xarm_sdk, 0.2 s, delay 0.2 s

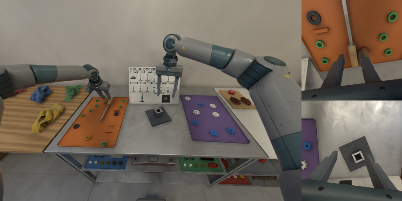R 620 -72 238, -12 3 -99, 18 98 1, 74. L 763 365 90, 29 0 -96, 2 100 1, 38. Base. Head 1 40. Camera 142 4 590, 77 2 -64, 2 -100 0
right.set_servo_cartesian([619.5, -72.3, 237.6, 179.6, -7.3, 169.5])
right.set_gripper_position(492)
left.set_servo_cartesian([763.4, 365.2, 89.5, 179.7, 16.6, 178.8])
left.set_gripper_position(253)
base.move(0.0, 0.0, 0.0)
head.move(1.4, 39.6)

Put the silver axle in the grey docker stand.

right.set_servo_cartesian([655.7, -190.9, 190.1, 179.9, -14.6, 158.7])
left.set_servo_cartesian([767.4, 365.7, 65.4, 180.1, 19.9, 179.0])
base.move(0.0, 0.2, 0.0)
head.move(1.6, 39.7)
